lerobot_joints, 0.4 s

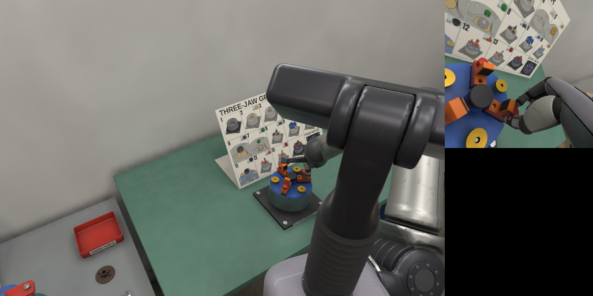R joints 140 28 10 112 -111 -36 113, 522 -241 986, 0 0 -100, 87 -49 0, 4, tips 13 26 105, 13 49 105, 6 37 55, -8 35 48. Torso joints 834. Base. Camera -132 173 1721, 75 -16 -64, -25 -97 -5
{"j1.pos": 140.0, "j2.pos": 27.8, "j3.pos": 10.1, "j4.pos": 112.1, "j5.pos": -111.5, "j6.pos": -36.0, "j7.pos": 112.5, "grip.pos": 5, "thumb_x.pos": 12.8, "thumb_y.pos": 26.4, "thumb_z.pos": 104.6, "index_x.pos": 13.4, "index_y.pos": 49.2, "index_z.pos": 105.2, "middle_x.pos": 5.8, "middle_y.pos": 37.4, "middle_z.pos": 55.3, "ring_x.pos": -8.2, "ring_y.pos": 35.1, "ring_z.pos": 48.5, "t1.pos": 834.3, "forward.pos": 0.0, "left.pos": 0.0, "turn_left.pos": 0.0}

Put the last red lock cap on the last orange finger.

{"j1.pos": 139.4, "j2.pos": 27.9, "j3.pos": 10.2, "j4.pos": 112.0, "j5.pos": -112.1, "j6.pos": -36.0, "j7.pos": 113.2, "grip.pos": 0, "thumb_x.pos": 13.9, "thumb_y.pos": 33.1, "thumb_z.pos": 102.3, "index_x.pos": 14.4, "index_y.pos": 43.2, "index_z.pos": 103.2, "middle_x.pos": 5.8, "middle_y.pos": 37.4, "middle_z.pos": 54.9, "ring_x.pos": -8.2, "ring_y.pos": 35.1, "ring_z.pos": 49.5, "t1.pos": 834.2, "forward.pos": 0.0, "left.pos": 0.1, "turn_left.pos": 0.0}
